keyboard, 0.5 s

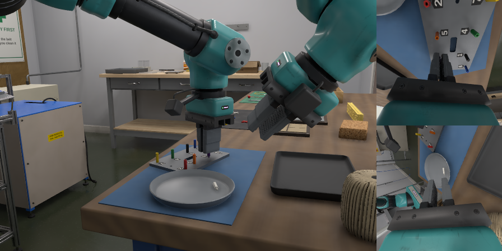R 109 111 491, -61 73 32, 79 61 11, 14. L 39 192 657, -1 100 0, -59 0 80, 5. Camera 224, 0 22 98, 100 2 0

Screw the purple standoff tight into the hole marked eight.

L> q31 z7
